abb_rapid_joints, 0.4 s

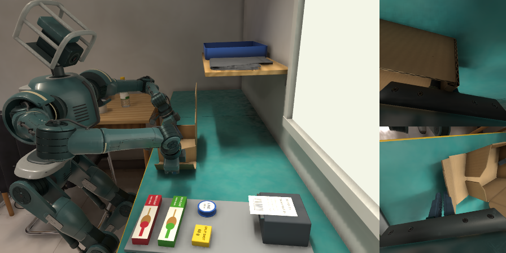R joints 96 43 -107 88 -56 61 -154, 501 -132 47, -7 52 -85, -11 85 52, 7. L joints 73 61 -84 126 53 -80 75, 449 237 20, 45 5 -89, -12 99 0, 9. Torso joints 251. Base. Camera 707 -949 539, -16 92 -36, 99 16 -4
T_ROB_R: MoveAbsJ [96.0,43.1,-106.5,87.8,-56.4,61.2,-154.4], vmax, fine, tool0;
T_ROB_R: g_MoveTo 6.6;
T_ROB_L: MoveAbsJ [73.0,60.9,-83.6,126.1,52.6,-80.0,74.5], vmax, fine, tool0;
T_ROB_L: g_MoveTo 9.2;
Set_torso [251.3];
Set_base [0.0,0.0,0.0];

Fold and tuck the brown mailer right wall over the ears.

T_ROB_R: MoveAbsJ [87.8,42.2,-101.0,86.6,-50.0,55.6,-160.1], vmax, fine, tool0;
T_ROB_R: g_MoveTo 35.2;
T_ROB_L: MoveAbsJ [72.3,60.7,-84.0,126.0,51.5,-79.2,75.0], vmax, fine, tool0;
T_ROB_L: g_MoveTo 6.3;
Set_base [0.0,-0.1,0.0];
